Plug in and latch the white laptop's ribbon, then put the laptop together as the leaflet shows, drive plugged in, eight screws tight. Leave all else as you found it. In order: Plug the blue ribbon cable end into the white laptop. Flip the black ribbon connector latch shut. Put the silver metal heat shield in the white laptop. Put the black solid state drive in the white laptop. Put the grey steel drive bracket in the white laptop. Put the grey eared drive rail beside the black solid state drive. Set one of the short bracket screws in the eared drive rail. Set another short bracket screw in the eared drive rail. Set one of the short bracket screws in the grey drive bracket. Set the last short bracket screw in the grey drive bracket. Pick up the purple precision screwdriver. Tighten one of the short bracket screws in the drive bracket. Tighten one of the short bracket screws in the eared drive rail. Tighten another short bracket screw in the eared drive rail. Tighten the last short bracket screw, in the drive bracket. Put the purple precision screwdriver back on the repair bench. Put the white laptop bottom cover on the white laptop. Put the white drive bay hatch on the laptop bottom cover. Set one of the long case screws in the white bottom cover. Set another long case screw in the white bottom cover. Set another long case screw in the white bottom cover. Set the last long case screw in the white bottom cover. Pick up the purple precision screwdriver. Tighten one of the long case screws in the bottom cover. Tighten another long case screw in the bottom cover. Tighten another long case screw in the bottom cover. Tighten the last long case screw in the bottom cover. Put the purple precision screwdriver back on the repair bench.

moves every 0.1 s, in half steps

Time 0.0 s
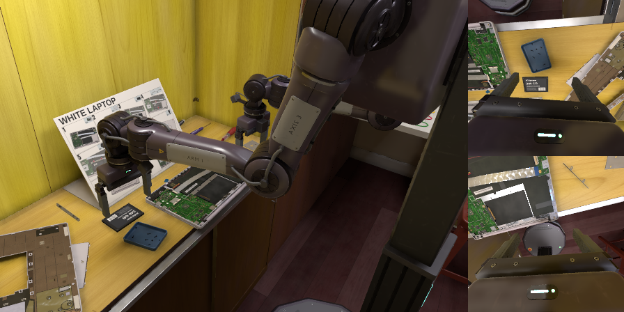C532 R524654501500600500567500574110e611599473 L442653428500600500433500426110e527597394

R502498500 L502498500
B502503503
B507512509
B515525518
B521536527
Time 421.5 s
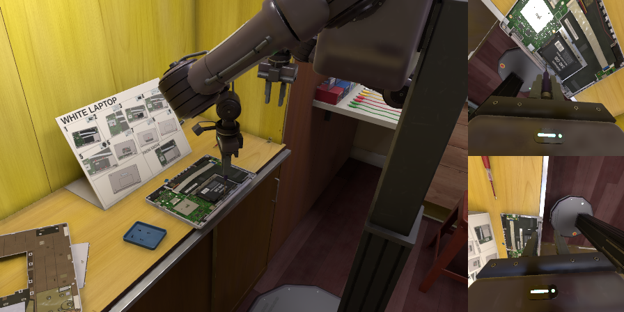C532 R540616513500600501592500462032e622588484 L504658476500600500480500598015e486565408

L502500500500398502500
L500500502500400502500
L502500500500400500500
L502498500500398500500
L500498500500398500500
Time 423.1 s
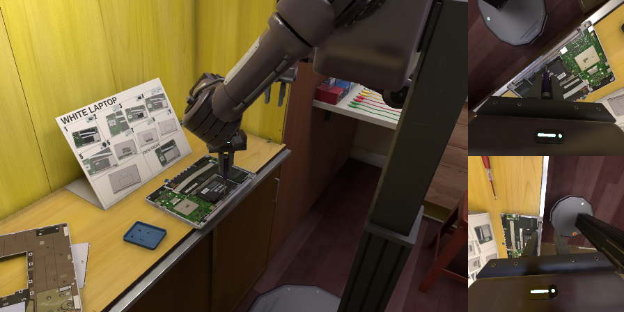C532 R540616513500600501592500462032e622588484 L504658477500600500403500476015e497576403

L502502500
L502506500
hold
hold
hold
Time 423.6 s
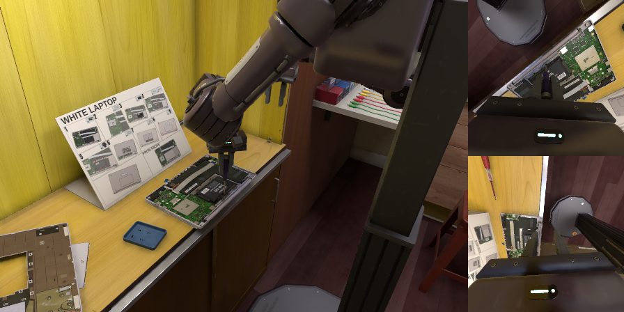C532 R540616512500600501592500462032e622588484 L504659477500600500403500476015e497576404

L502504498502542500500
L503504497502584500500
L503504497500600502500
L502504498500602502500e470470513
L502504498500602500500
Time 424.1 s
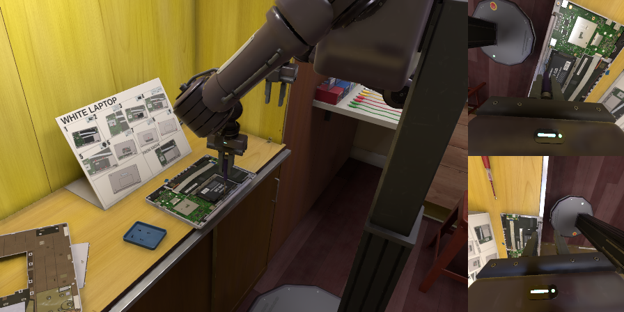C532 R540616512500600501592500462032e622588484 L504659477500600500410500543015e491571406

L501504496500604500500
L501504496500604500500
L501504496500602500500
L501504496500602500500
L501504496502604500500
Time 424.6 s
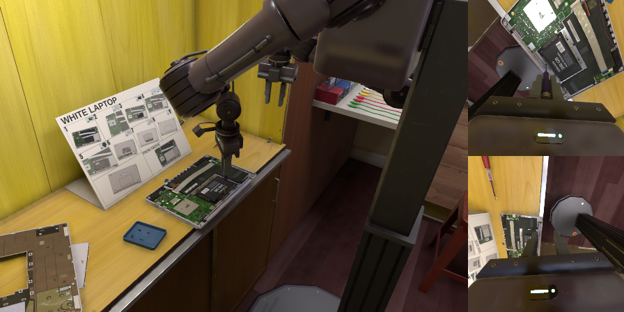C532 R540616513500600501592500462032e622588484 L504659476501600500483500599015e485564409

L499504496502604500500
L500504498500602502500
L500504498500602502500
L500504498500604502500
L500504498502602500500
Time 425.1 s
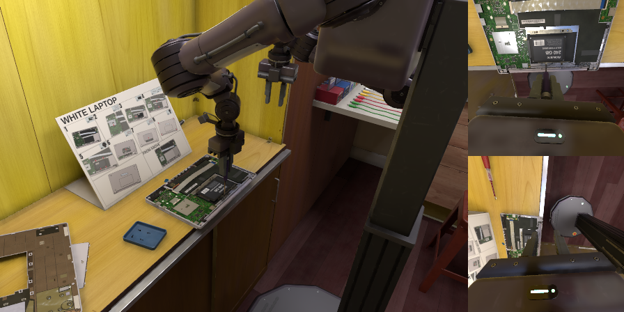C532 R540616512500600501592500462032e622588484 L504659476500600499572500570015e481556414

L500504498502602500500e487466525
L500504498502604502500
L500504500500604502500
L500504500500602500500
L500504500502602500500
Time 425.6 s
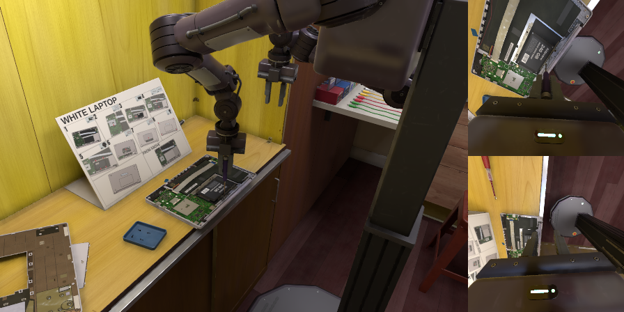C532 R540616512500600501592500462032e622588484 L504659476500600499598500482015e478547421

L500504500502602500500
L500504500502602500500
L500504500502602500500e501476524
L502502500502596502500e501484516
L502498500500560502500
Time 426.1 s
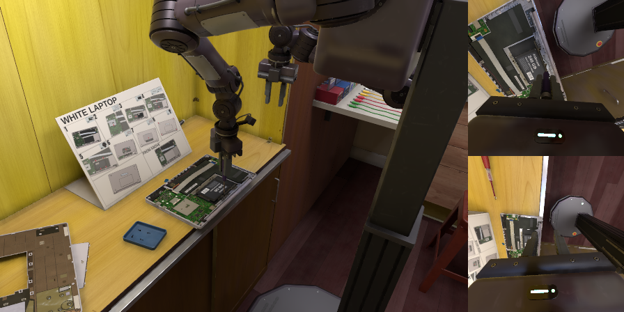C532 R540616513500600501592500462032e622588484 L503659476500600500544500410015e478539428

L502494498500516500500
L502494498500462500500
L501496496500420500500
L503500495500402500500
L501500496500400500500
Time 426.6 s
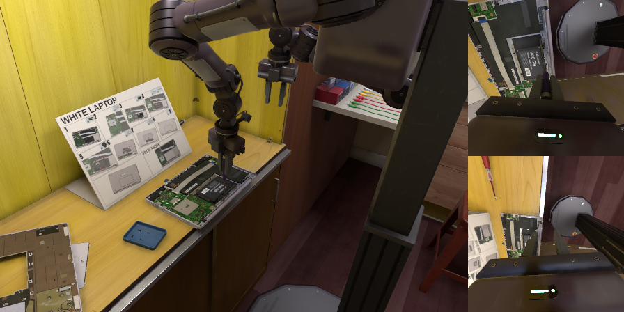C532 R540616513500600501592500462032e622588484 L504658476500600499576499435015e478543424

L502500498500400500500
L502498498500400502500
L502498498500400502500
L504500499500400500500
L502500500500398500500
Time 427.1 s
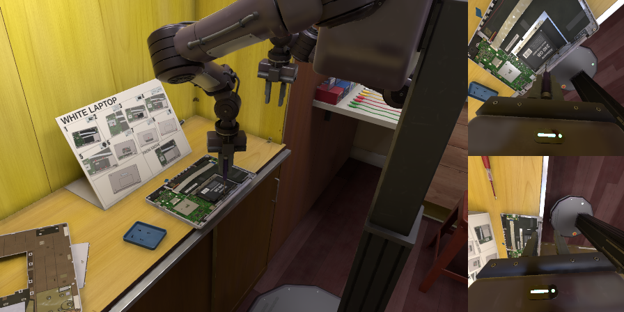C532 R540616513500600501592500462032e622588484 L504658476500600499597500524015e479552416

L502500500500398502500
L502500498500400502500
L504500499500400500500e511522485
L504498501500398500500
L502498500500400500500
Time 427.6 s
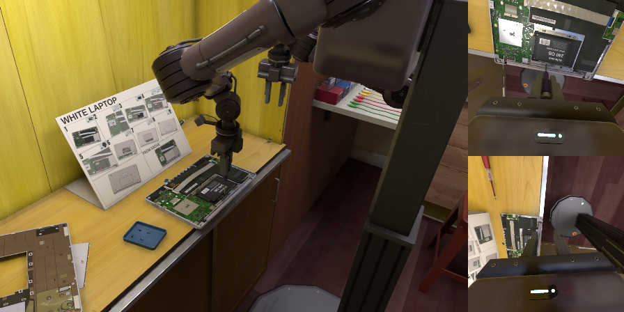C532 R540616513500600501592500462032e622588484 L504658476500600500536500593015e483560411

L502500500500400500500
L502500500500398500500
L502500500500398502500
L500500500500400502500
L500500500500400500500
